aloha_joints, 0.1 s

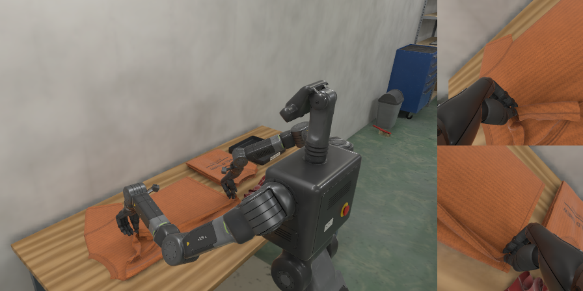R joints 78 42 -106 82 70 -53 48, 507 -246 42, -35 0 -94, 94 2 -35, 0, tips 13 39 125, 21 50 126, 4 51 125, -12 47 122, -28 49 109. L joints 44 15 -18 64 20 -80 9, 598 248 71, -23 0 -97, -97 -1 23, 0, tips 15 -40 125, 22 -50 126, 3 -47 125, -12 -47 122, -27 -49 109. Torso joints 371. Base. Camera -396 839 992, 61 -66 -43, -73 -68 2
[0.764, 0.264, -0.314, 1.117, 0.351, -1.396, 0.166, 0.00, 0.015, -0.040, 0.125, 0.022, -0.050, 0.126, 0.003, -0.047, 0.125, -0.012, -0.047, 0.122, -0.027, -0.049, 0.109, 1.360, 0.738, -1.847, 1.425, 1.230, -0.927, 0.838, 0.00, 0.013, 0.039, 0.125, 0.021, 0.050, 0.126, 0.004, 0.051, 0.125, -0.012, 0.047, 0.122, -0.028, 0.049, 0.109, 0.371, 0.000, 0.000, 0.000]

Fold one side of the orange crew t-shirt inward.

[0.838, 0.221, -0.327, 0.889, 0.344, -1.271, 0.120, 0.00, 0.021, -0.080, 0.102, 0.018, -0.027, 0.113, 0.005, -0.036, 0.119, -0.012, -0.048, 0.122, -0.027, -0.049, 0.109, 1.344, 0.695, -1.838, 1.338, 1.298, -0.946, 0.762, 0.00, 0.021, 0.079, 0.102, 0.019, 0.028, 0.114, 0.005, 0.041, 0.120, -0.012, 0.047, 0.122, -0.028, 0.049, 0.109, 0.371, 0.000, 0.000, 0.000]
